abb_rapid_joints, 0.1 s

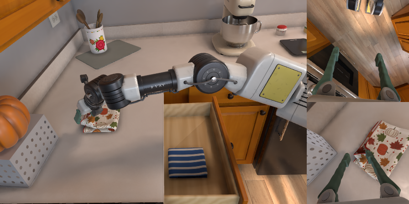R joints -19 146 -7 36 -49 36 8, 669 -899 990, 9 -64 -77, -100 -3 -9, 54. L joints 163 1 -96 112 -71 29 -155, 434 -19 902, 0 0 -100, 0 100 0, 124. Torso joints 229. Camera 895 -177 1561, -50 -61 -61, -73 68 -8
T_ROB_R: MoveAbsJ [-18.8,145.6,-7.3,35.6,-49.3,35.8,7.8], vmax, fine, tool0;
T_ROB_R: g_MoveTo 53.7;
T_ROB_L: MoveAbsJ [163.2,0.6,-96.3,112.1,-70.7,29.2,-155.4], vmax, fine, tool0;
T_ROB_L: g_MoveTo 124.0;
Set_torso [229.2];

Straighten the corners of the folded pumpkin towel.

T_ROB_R: MoveAbsJ [-12.0,143.5,-6.7,43.0,-50.6,30.8,6.5], vmax, fine, tool0;
T_ROB_R: g_MoveTo 35.3;
T_ROB_L: MoveAbsJ [163.3,0.6,-96.2,112.2,-70.7,29.2,-155.2], vmax, fine, tool0;
